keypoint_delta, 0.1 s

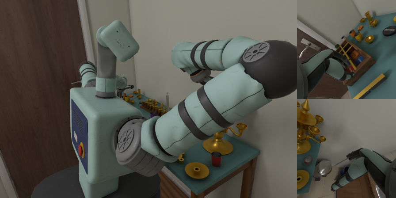R 207 246 576, 0 100 0, 100 0 -6, 81, tips 13 -10 103, 18 89 104, 3 90 105. L -246 480 1366, -2 100 7, 47 7 -88, 22, tips 12 -22 104, 18 -56 105, 3 -57 105. Base. Camera 580, -2 33 94, 100 6 0

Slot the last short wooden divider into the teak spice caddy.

R499500499501499500501499500t500500500 L499499499i500501500m500501500 B509472500
